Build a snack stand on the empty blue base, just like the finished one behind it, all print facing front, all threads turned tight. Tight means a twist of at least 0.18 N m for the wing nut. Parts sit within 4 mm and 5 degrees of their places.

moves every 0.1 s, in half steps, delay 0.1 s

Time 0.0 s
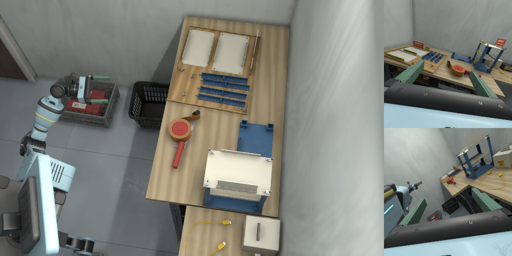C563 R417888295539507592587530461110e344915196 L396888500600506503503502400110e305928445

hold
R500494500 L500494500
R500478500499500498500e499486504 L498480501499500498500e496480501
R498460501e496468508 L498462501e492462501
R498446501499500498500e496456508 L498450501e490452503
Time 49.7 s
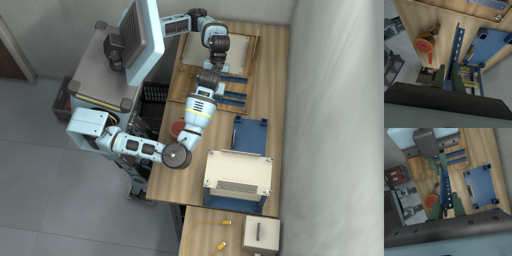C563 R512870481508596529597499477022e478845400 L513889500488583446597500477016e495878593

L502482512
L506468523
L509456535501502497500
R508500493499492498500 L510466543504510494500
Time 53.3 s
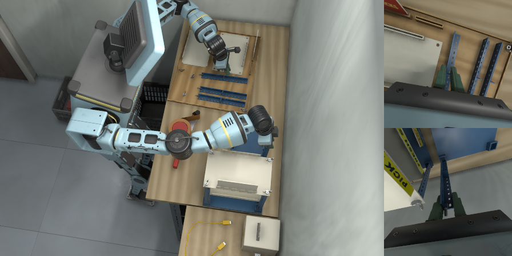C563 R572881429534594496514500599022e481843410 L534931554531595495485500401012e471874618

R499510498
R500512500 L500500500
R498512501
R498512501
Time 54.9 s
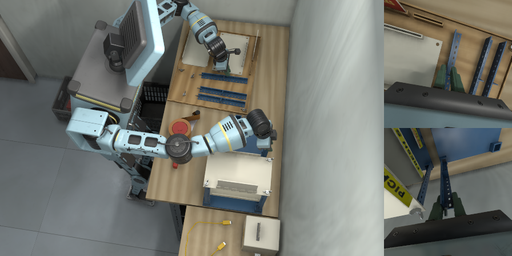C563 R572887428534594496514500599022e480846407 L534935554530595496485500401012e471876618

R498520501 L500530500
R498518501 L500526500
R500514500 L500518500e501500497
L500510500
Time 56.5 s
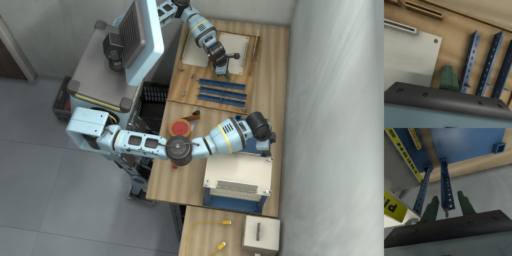C563 R572892429534594496514500599046e480849407 L534943554530595495485500401000e471878617

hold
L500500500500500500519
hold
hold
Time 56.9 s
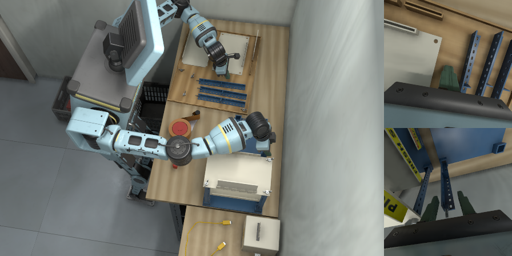C563 R572892429534594496514500599046e480849407 L534943554530595495485500401006e471878617

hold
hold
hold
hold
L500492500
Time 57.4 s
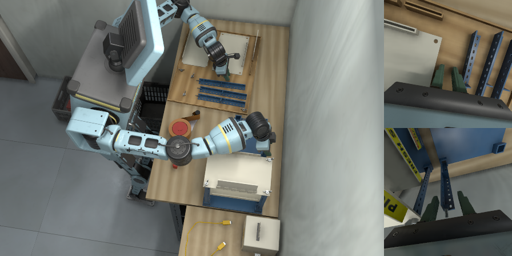C563 R572892429534594496514500599046e480849407 L534943554530595496485500401019e471878617

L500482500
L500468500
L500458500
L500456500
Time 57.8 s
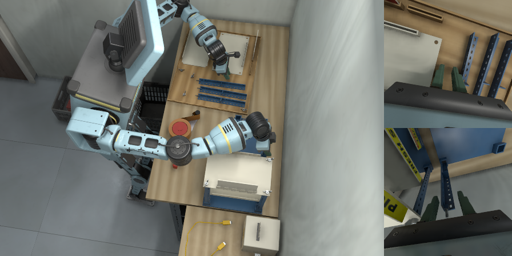C563 R572892429534594496514500599046e480849407 L534939554531595495485500401019e471876617

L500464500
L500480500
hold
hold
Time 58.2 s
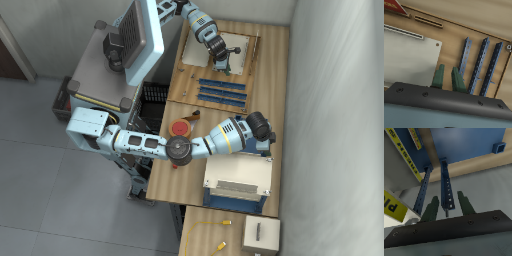C563 R572892429534594496514500599046e480849407 L534931554531595495485500401019e471874618

hold
hold
L496500487
L491500471
L488500462
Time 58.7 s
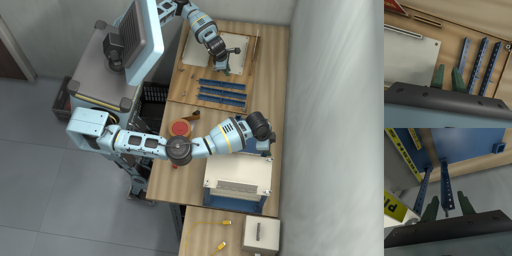C563 R572892429534594496514500599046e480849407 L534931552530595495485500401019e472874617

L488500462
L490500470
L494500483499500498500
L496500493
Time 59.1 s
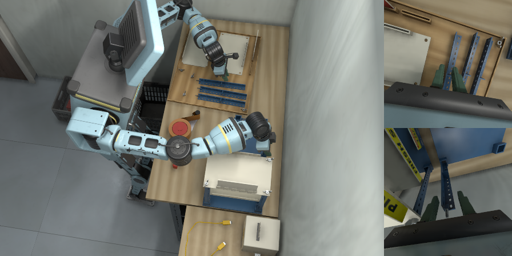C563 R572892429534594496514500599046e480849407 L531931545531595496485500401019e475878614

hold
L500500500
hold
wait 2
L500510500498500501494
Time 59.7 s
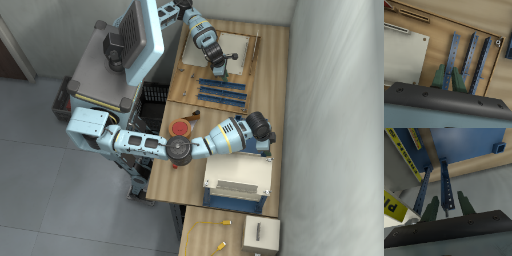C563 R572892429534594496514500599046e480849407 L531931545531595495484500401019e475878614

L500522500
L501528502501502502500
L501530502
L500530500500500500500
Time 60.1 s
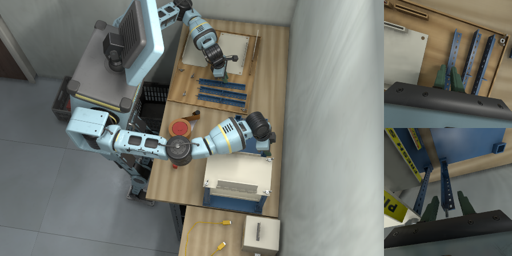C563 R572892429534594496514500599046e480849407 L531936545530595495484500401013e475879613

L499530498
L500526500
L500520500
L500510500
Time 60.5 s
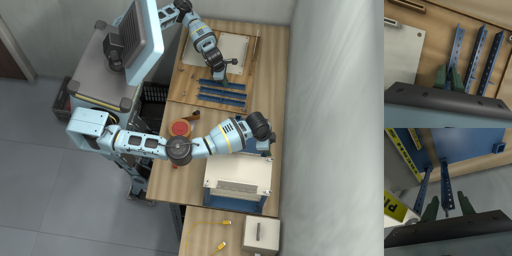C563 R572892429534594496514500599046e480849407 L531942545530595495484500401013e474882613

hold
L500500500
L500500500500500500487
hold
hold
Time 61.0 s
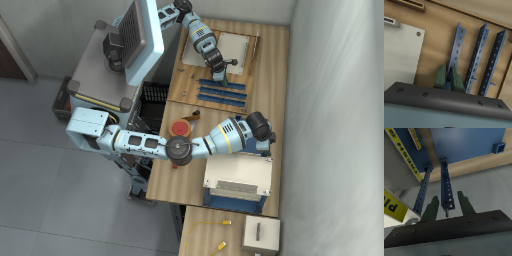C563 R572892429534594496514500599046e480849407 L531943545531595495484500401008e474882613

hold
hold
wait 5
R500484500 L500486500
R498466501 L499470498
